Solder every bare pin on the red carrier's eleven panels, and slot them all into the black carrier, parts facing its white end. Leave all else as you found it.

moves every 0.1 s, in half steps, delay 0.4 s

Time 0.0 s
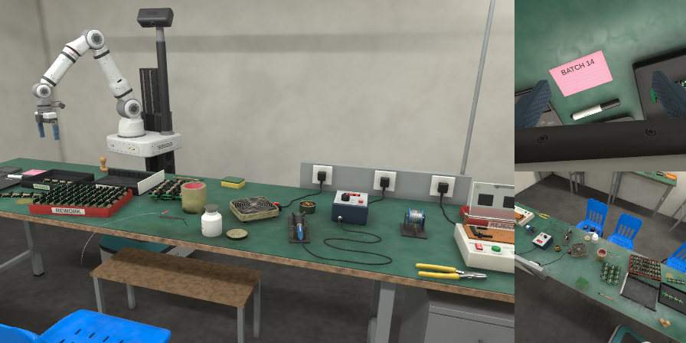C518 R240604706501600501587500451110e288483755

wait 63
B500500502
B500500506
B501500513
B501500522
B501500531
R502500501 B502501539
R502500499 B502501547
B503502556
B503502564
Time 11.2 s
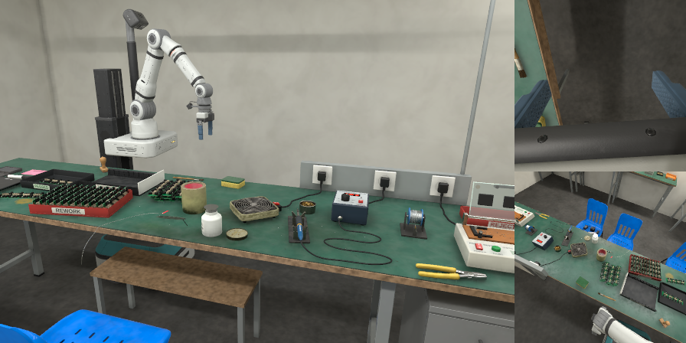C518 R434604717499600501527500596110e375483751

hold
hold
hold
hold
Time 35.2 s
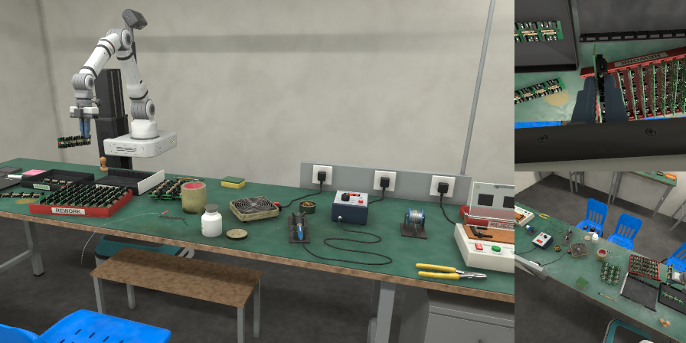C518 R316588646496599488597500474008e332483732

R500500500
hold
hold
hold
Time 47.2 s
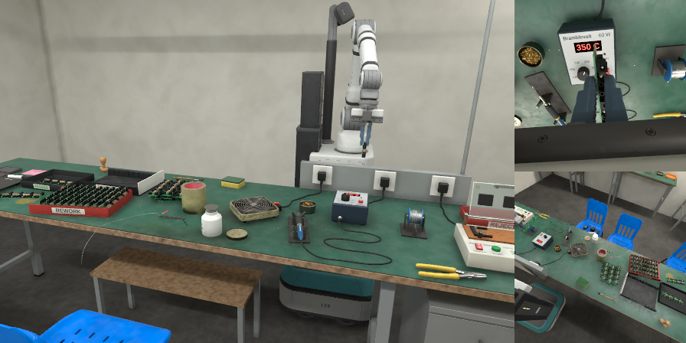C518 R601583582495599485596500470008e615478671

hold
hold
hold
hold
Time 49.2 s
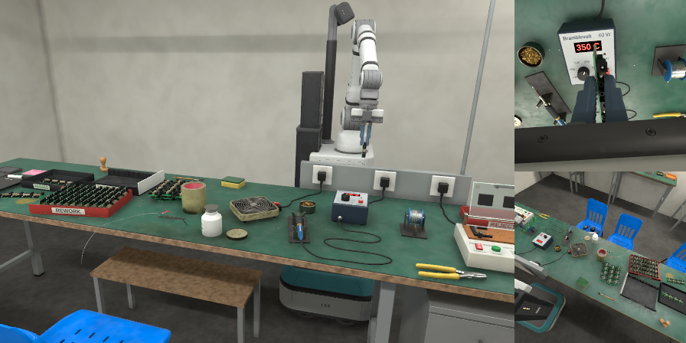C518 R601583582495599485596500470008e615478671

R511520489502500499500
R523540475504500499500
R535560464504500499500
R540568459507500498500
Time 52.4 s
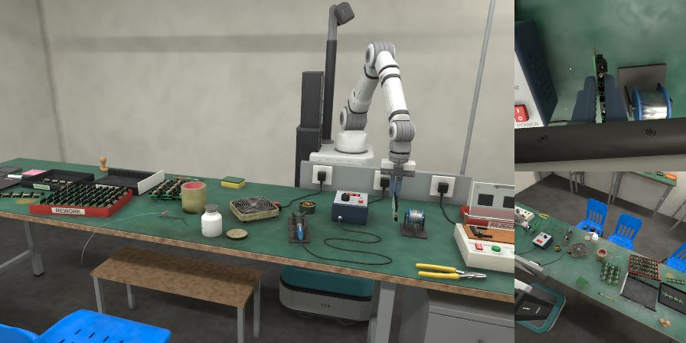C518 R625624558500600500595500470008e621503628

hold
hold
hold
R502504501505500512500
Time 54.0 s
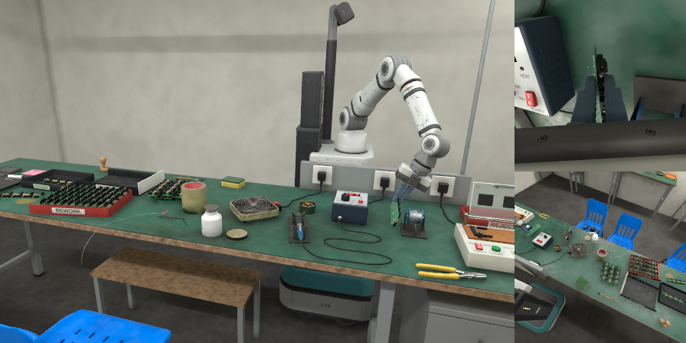C518 R627628557456589514585546473008e636516618

R509532496
R504516499
hold
hold
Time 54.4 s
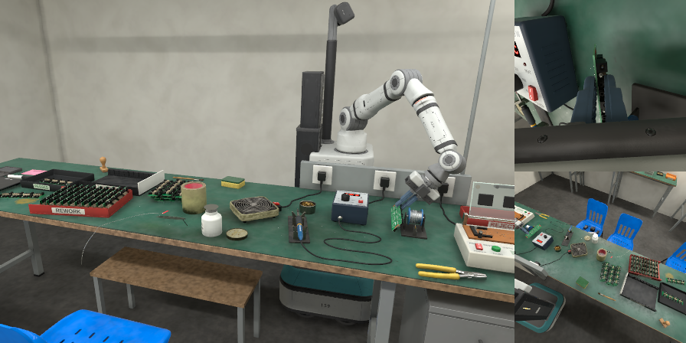C518 R629634557437575520572566478008e645529612

R500500500
hold
hold
R500500500
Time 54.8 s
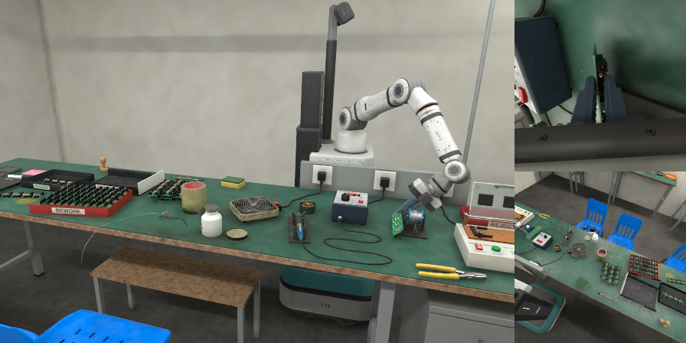C518 R630638556434572521569569478008e647535610

R500502500
R500506500
R500506500
R500506500
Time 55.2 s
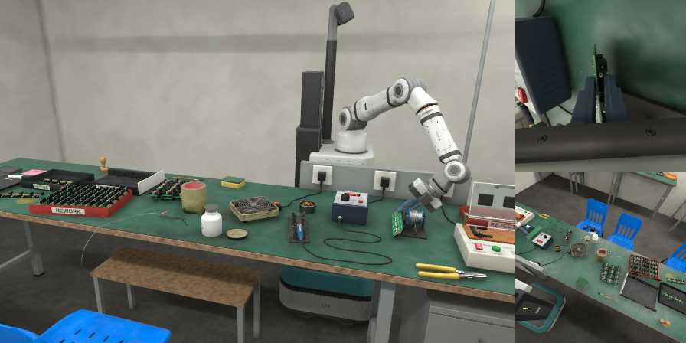C518 R630638556434572521569569479008e647534610

R500506500
R500500500
R500498500
hold
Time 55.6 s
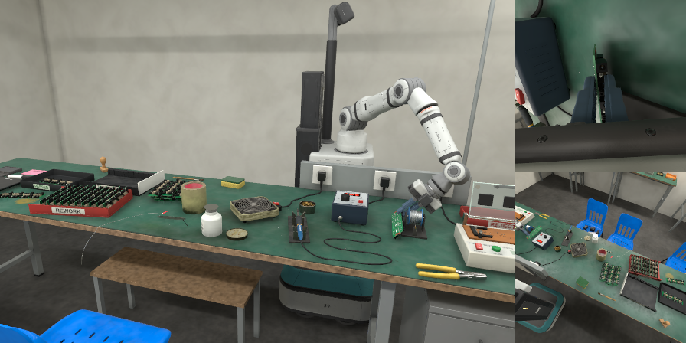C518 R630640556434572521569569479008e647535610

hold
hold
hold
hold
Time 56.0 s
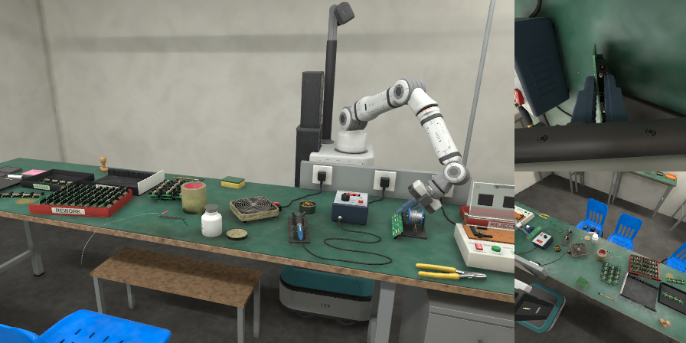C518 R630640556434572521569569478008e647535610

hold
hold
hold
R500500500500500500516
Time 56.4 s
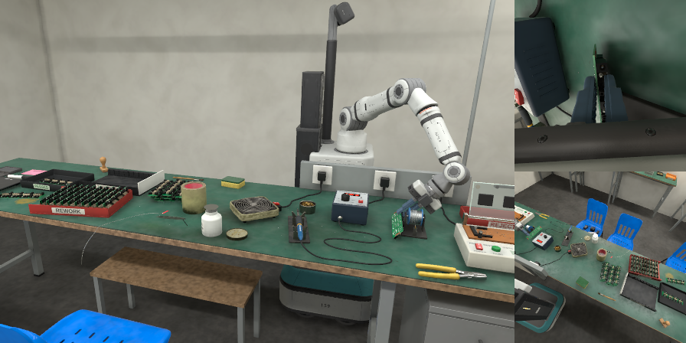C518 R630640556434572521569569479008e647535610

hold
hold
hold
hold
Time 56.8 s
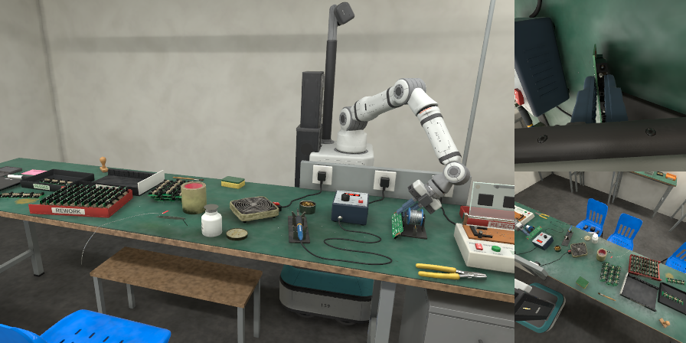C518 R630640556434572521569569479008e647535610

hold
R504494499
R518478495
R529458491499500498500
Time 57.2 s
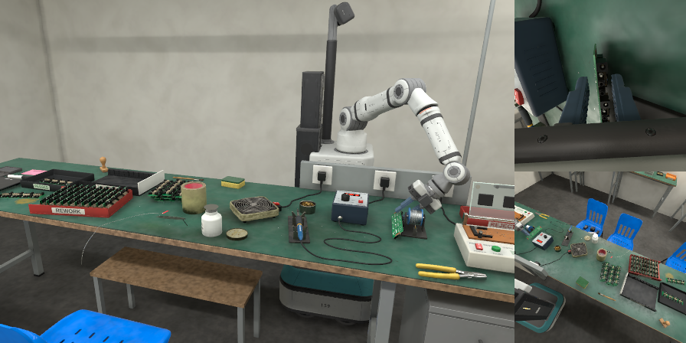C518 R630640556434572521569569479024e647535610

R521442493495500486500
R505436497490498475500
R490432499489498466500
R477436500489498464500
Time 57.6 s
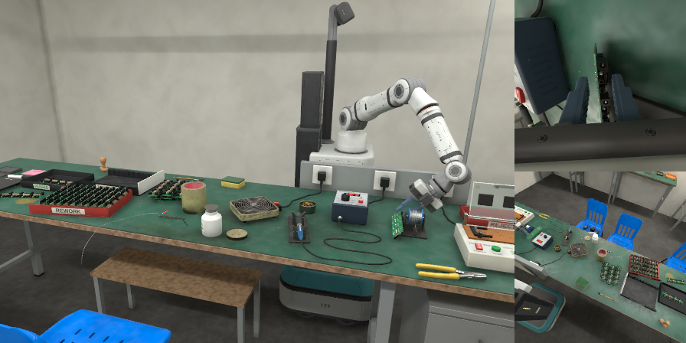C518 R632638556434572521569569479024e647535610

R452448493488496468500
R425462487487494472512
R405480484489492478500
R395494481490490485500
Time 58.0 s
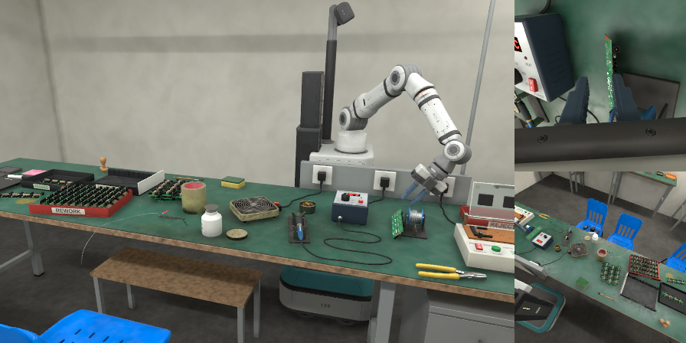C518 R634625555447583516580556476024e643521617

R393500481491490487500
R393500481491490487500
R391500480489490487500
R391500480489490489500
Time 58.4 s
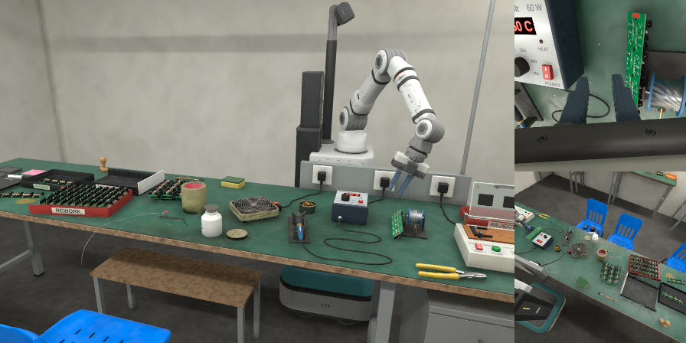C518 R619617553465594507590535476026e629508623

R393500481491490489500
R393500481491490487500
R394502479489490487500
R393506481489490489500
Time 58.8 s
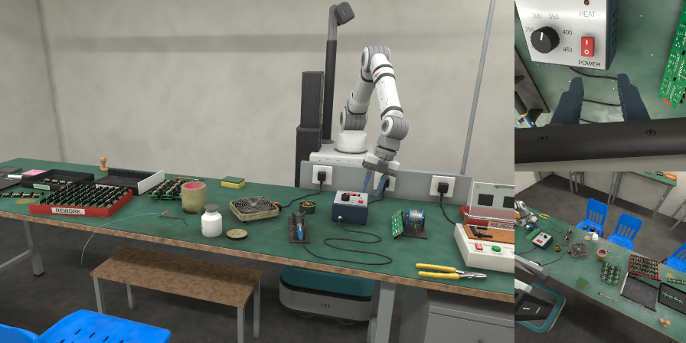C518 R596617548475597498595524481036e614506625

R395516481491490489500
R395526481492490490500
R399536482492492492500
R405542484492494492500
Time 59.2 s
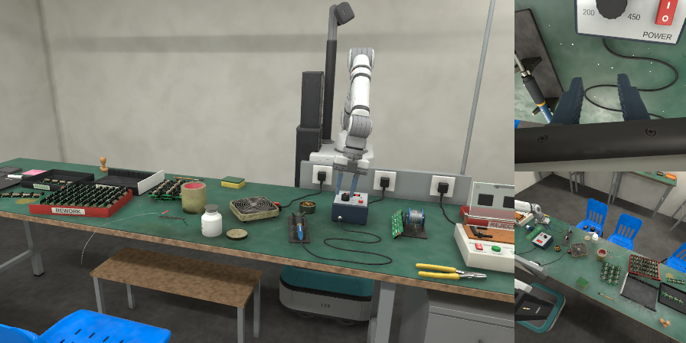C518 R574617543485598489598513486036e600508625

R420538488493494494500
R440528492497496497500
R471514494498498499500
hold
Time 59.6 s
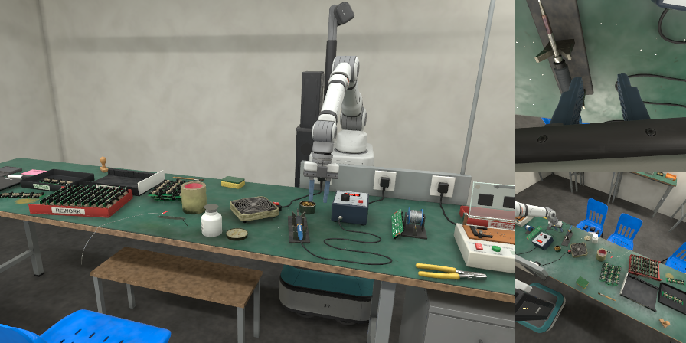C518 R552623539495598483600504493036e586517623

R500500500
hold
hold
hold
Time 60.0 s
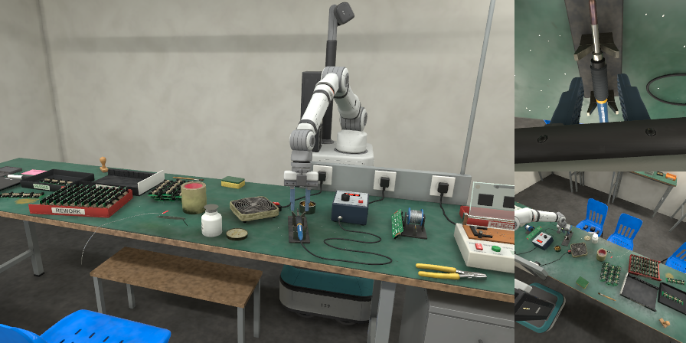C518 R539629537499598480600501496036e577526620

hold
hold
hold
hold
